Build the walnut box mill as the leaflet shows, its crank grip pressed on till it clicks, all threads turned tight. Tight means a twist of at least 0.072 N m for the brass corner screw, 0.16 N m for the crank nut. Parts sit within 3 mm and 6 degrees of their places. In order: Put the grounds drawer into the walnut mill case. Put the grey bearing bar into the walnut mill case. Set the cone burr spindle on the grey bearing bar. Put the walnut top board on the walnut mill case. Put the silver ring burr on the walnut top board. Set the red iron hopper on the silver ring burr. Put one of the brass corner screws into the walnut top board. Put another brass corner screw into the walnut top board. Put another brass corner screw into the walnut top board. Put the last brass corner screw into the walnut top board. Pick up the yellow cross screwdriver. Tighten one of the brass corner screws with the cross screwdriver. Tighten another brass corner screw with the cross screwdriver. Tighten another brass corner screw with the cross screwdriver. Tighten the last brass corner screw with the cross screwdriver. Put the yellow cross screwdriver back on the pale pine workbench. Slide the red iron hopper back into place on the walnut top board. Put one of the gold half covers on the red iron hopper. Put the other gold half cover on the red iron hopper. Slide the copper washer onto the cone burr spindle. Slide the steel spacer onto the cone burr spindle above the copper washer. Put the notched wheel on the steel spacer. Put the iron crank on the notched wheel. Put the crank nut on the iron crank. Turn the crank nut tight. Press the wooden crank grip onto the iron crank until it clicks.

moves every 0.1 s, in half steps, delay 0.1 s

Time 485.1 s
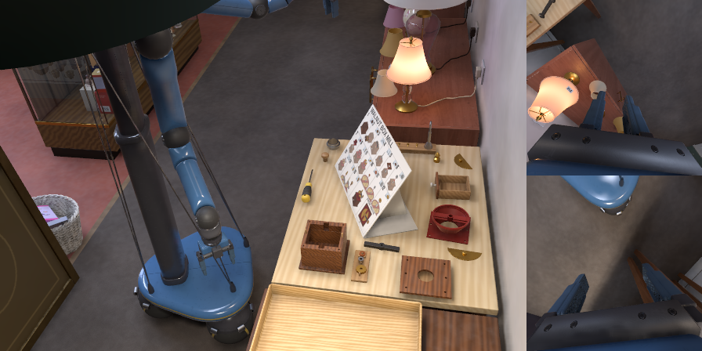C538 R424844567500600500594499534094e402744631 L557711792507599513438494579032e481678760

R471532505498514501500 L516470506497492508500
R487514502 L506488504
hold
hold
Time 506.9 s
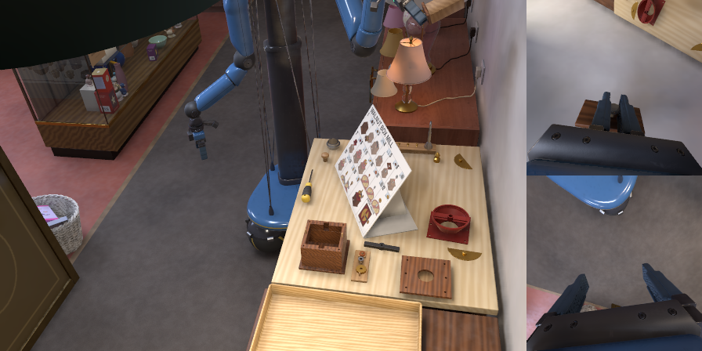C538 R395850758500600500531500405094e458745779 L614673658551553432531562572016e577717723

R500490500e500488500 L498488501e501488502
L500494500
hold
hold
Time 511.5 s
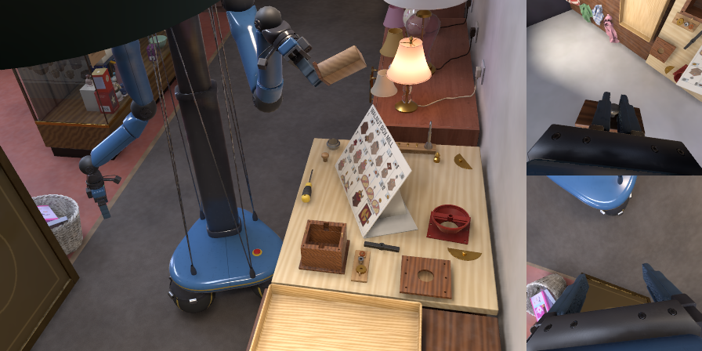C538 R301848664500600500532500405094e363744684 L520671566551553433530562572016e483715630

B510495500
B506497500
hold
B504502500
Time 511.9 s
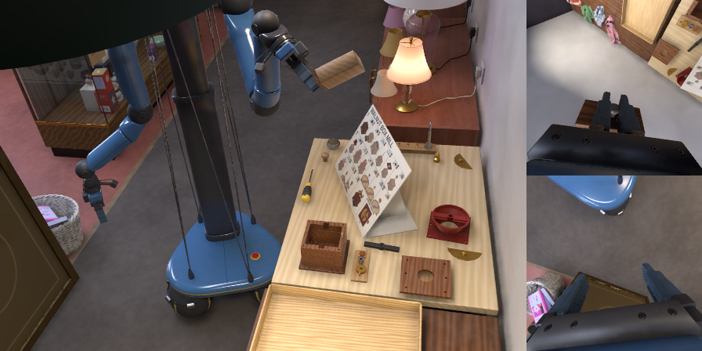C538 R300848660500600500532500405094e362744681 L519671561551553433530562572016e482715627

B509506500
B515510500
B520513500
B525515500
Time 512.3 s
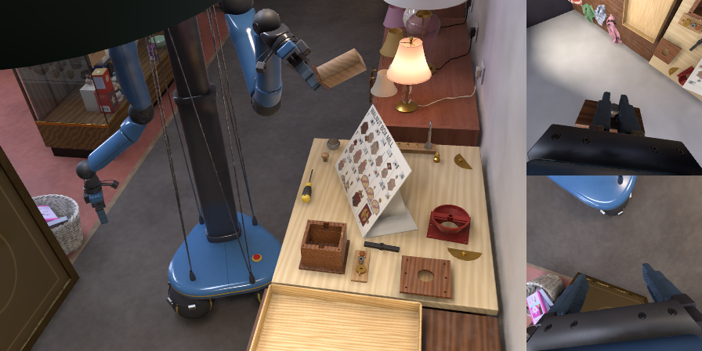C538 R303848656500600499532500405094e366744676 L522670559551553432531562572016e486716622

B529518500
B532520500
B534521500
B535522500
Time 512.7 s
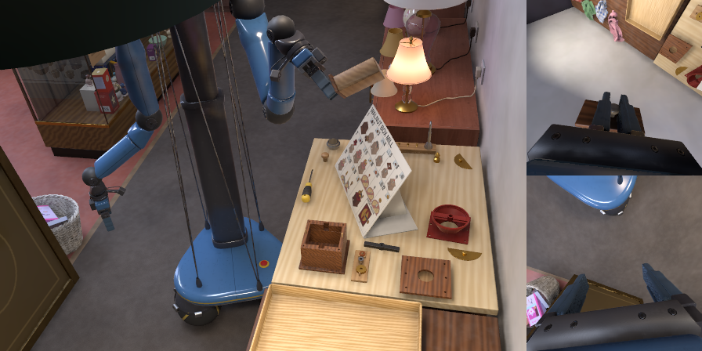C538 R313848643500600500532500405094e377744663 L532671545551553433530562572016e496716608

L500500500 B536523500
B536523500
B536522500
B534521500
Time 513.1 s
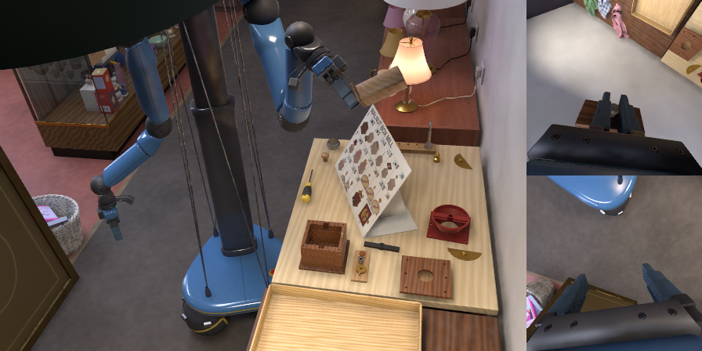C538 R325848629500600500532500405094e388744648 L544671531551553433530562572016e508715594

B532520500
B528518500
B524515500
B520513500
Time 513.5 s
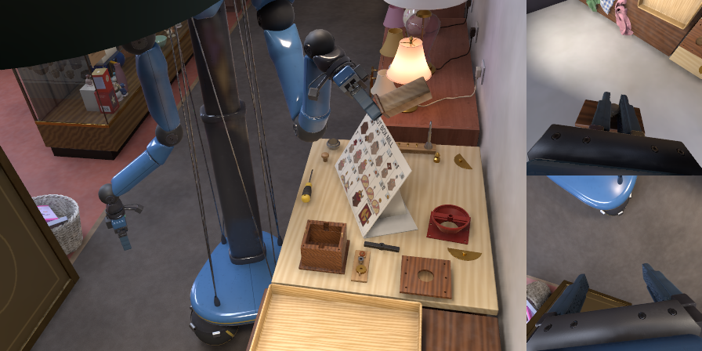C538 R335848616500600500532500405094e398744636 L554671517551553433530562572016e517715582

B516510500
B511506500
B505503500
hold
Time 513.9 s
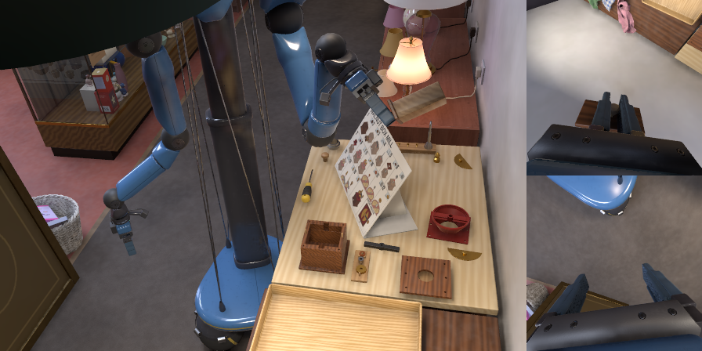C538 R339848610499600500532500405094e401744631 L559672512551553433530562572016e521715577

hold
hold
hold
hold
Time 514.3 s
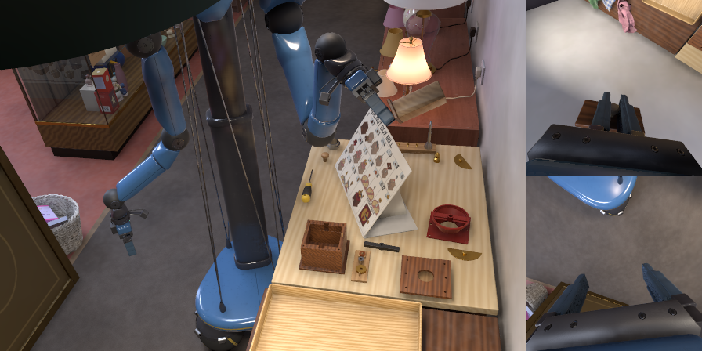C538 R339848611500600500532500405094e401744631 L558671513551553432530562572016e521715577

hold
hold
hold
hold
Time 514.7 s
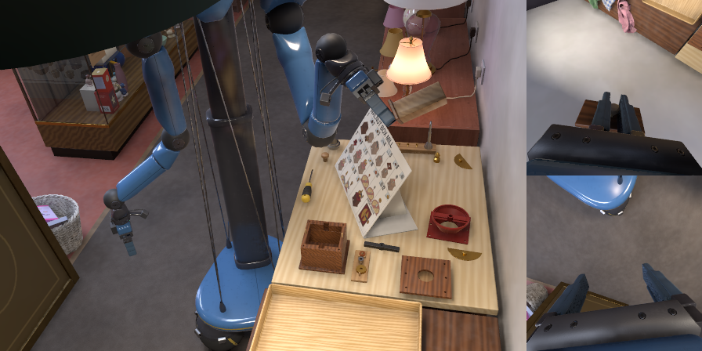C538 R339848610500600500532500405094e401744631 L559671512551553433530562572016e521715577

L479516491502502504500
L458536478504504509500
L439554467507506512500
L426564464511508515500
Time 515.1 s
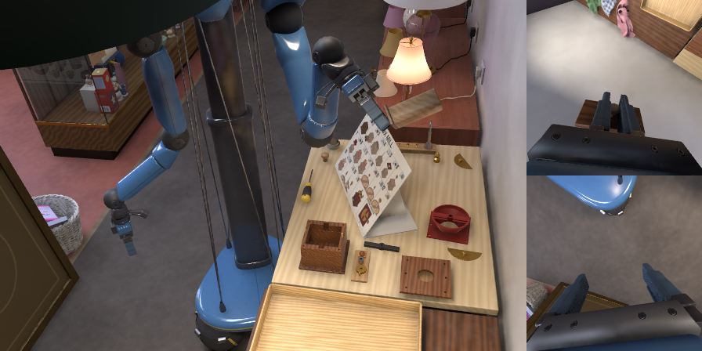C538 R339848610500600500532500405094e401744631 L553676509547557433529562573016e517717578

L419568467511508515500
L418568474511506515500
L418570480511506515500
L418570486511506515500
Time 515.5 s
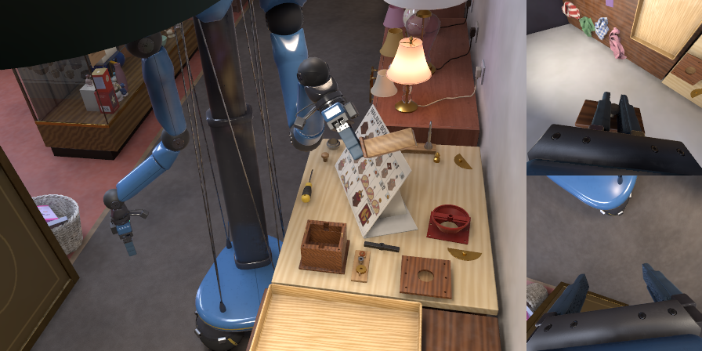C538 R339848610500600500532500405094e401744631 L535691502537567436525559577016e508721581

L418572491512506512500
L419574493514506512500
L419574497514504512500
L419574503513504510500
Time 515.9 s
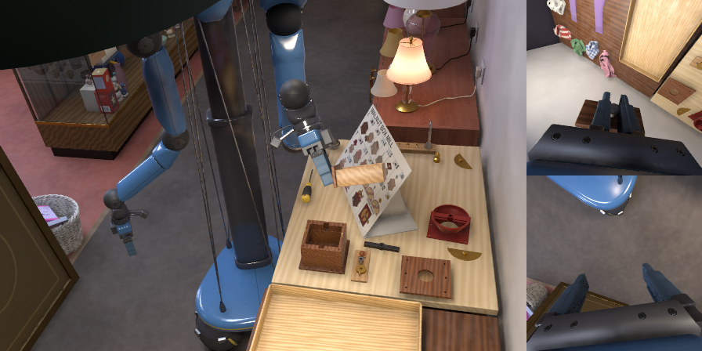C538 R339848610500600500532500405094e401744631 L517707500527577442523554581016e501725585

L422574511513504510500
L424574514514502507500
L426576520514502507500
L428576524514504507500
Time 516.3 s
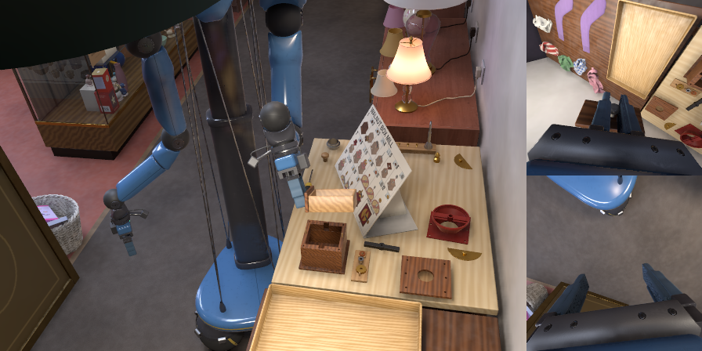C538 R339848610500600500532500405094e401744631 L499724502521584450521546586016e495729591

L430576529515502505500
L431578533515502505500
L436578538514502503500
L438578543514502503500
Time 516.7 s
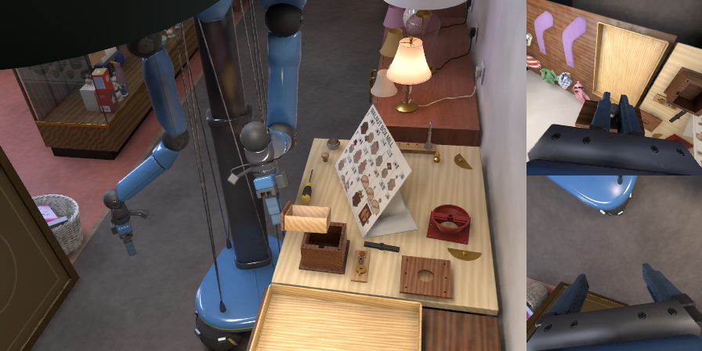C538 R339848610500600500532500405094e401744631 L484741509516590459521537590016e491733598

L442578548514502503500
L447578550513502501500
L451580555514502498500
L457580559514500498500
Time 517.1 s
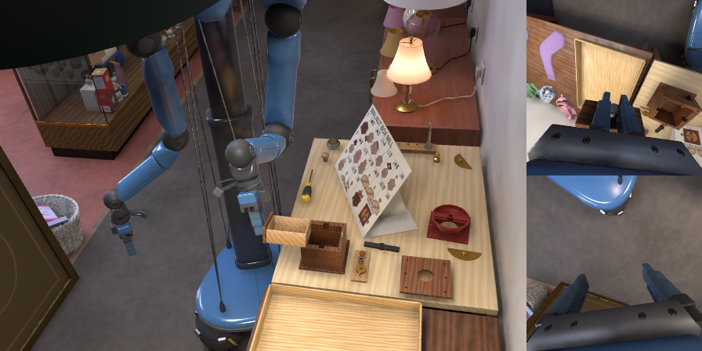C538 R339848610500600500532500405094e401744631 L471759519515594469522528594016e489736607

L463578563513500499500
L469578565513502499500
L475578569514502496500
L480578571513500495500
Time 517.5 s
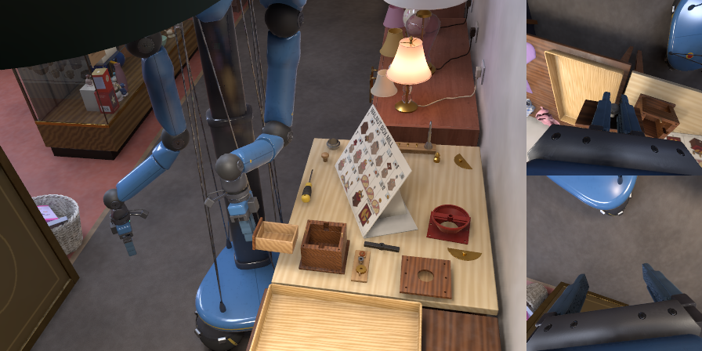C538 R339848610500600500532500405094e401744631 L463776533516596479523517596016e490740616

L489578572511500495500
L497576575511502495500
L504574576511502495500
L512574575508502494500
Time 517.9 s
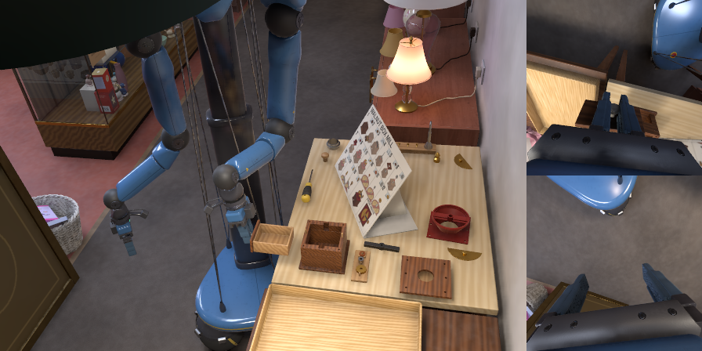C538 R339848610500600500532500405094e401744631 L461793549520597487524508597016e493742626

L521572576508502494500
L529568575508502494500
L530562561
L526556546504502498500
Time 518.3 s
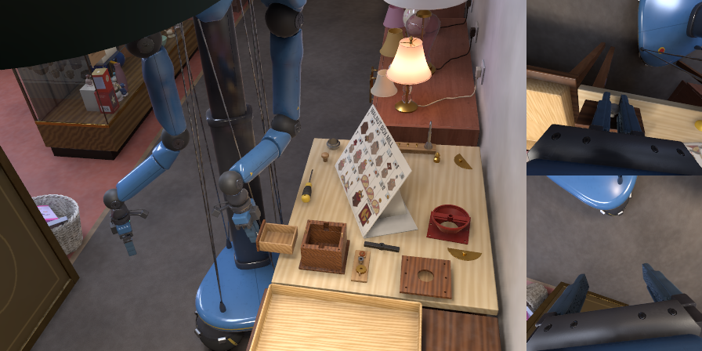C538 R339848610500600500532500405094e401744631 L466809566524597493526501597016e499744636

L517544525
L505530507
L500516500
hold
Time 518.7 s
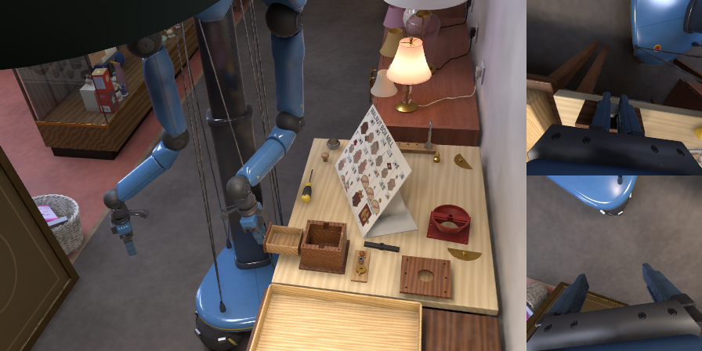C538 R339848610500600500532500405094e401744631 L469818570524597494526500596016e500744637

hold
hold
L511504500501500502500
L519506499502498506500
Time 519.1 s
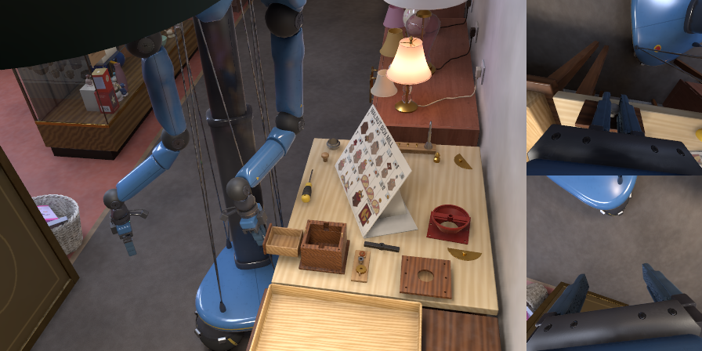C538 R339848610500600500532500405094e401744631 L469818570524597494526500596016e501744638

L514512498
L506516498
L501518497
L500518500
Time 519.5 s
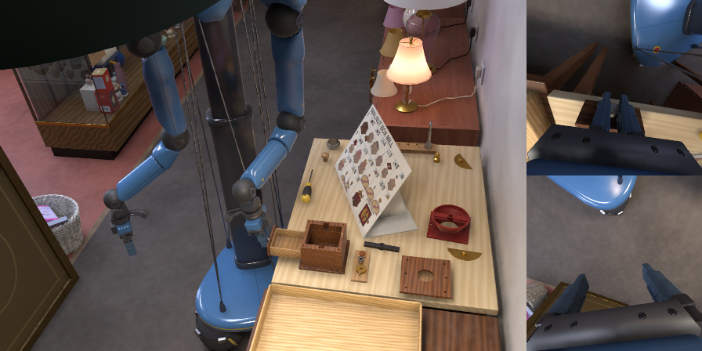C538 R339848610500600500532500405094e401744631 L472821570522598495526499597016e501744638

L500514500
L504508500
L510504498
L518502497
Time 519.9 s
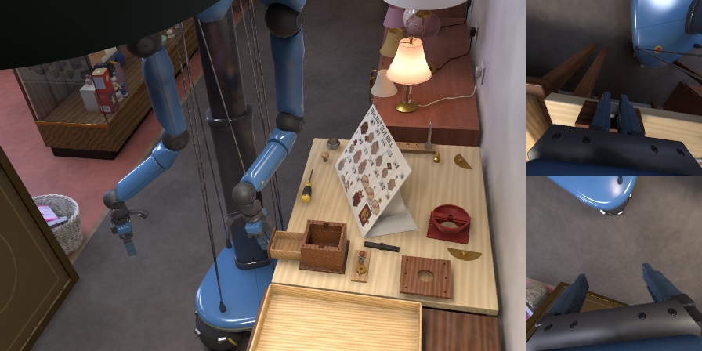C538 R339848610500600500532500405094e401744631 L472823570522597495526499597016e501744638

L529500492
L541500489
L549500488
L555500486
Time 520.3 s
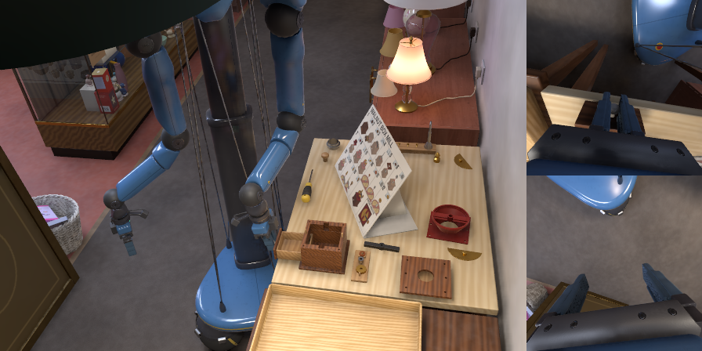C538 R339848610500600500532500405094e401744631 L480823568521598495526499597016e502744640

L557500485
L557500485
L551500487
L546500490
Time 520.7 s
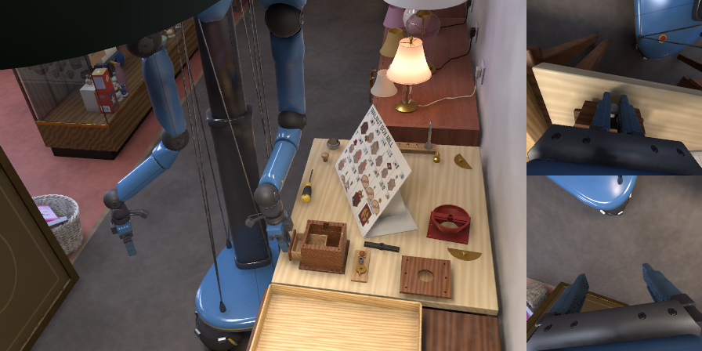C538 R339848610500600500532500405094e401744631 L492823565521598495526499597016e503744641

L536500492
L523500493
L511500495
hold
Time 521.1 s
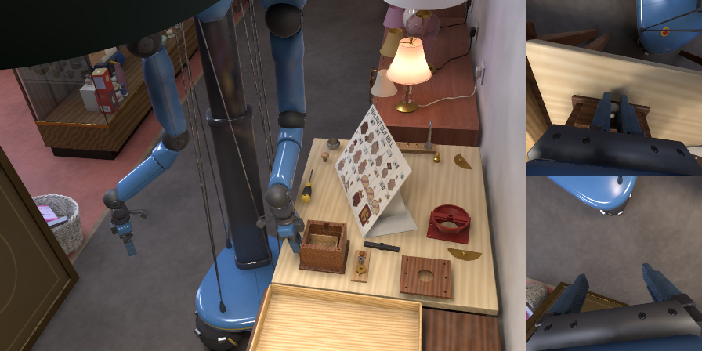C538 R339848610500600500532500405094e401744631 L499823563521598495525499597016e503744641

hold
L502502499500500500510
L502502499500500500509
hold
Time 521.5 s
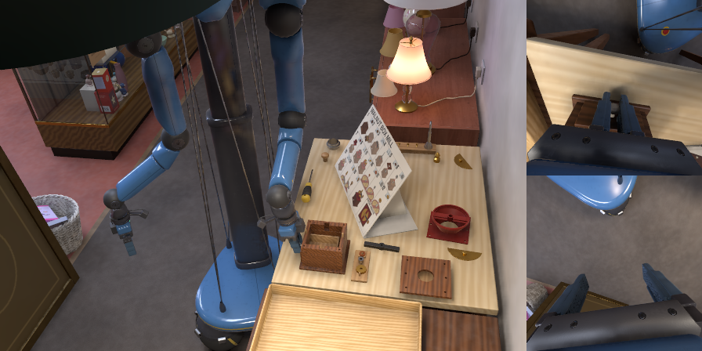C538 R339848610500600500532500405094e401744631 L499823563521598495526499597025e503744641

hold
L500498500
L500488500
L501474502500500500511
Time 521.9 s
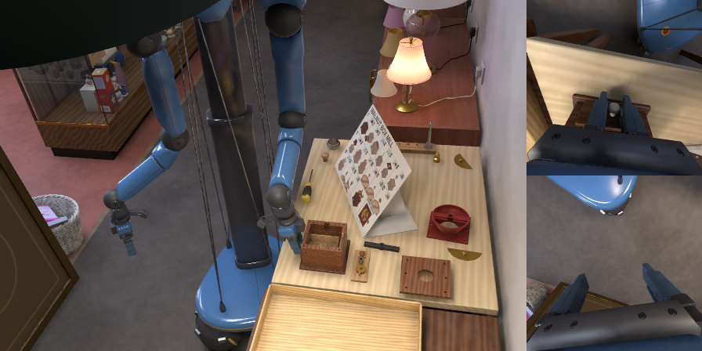C538 R339848610500600500532500405094e401744631 L499821563521598495526499597025e503744641

L501454502
L501436502
L504418500498500501500
L512404497496500502500
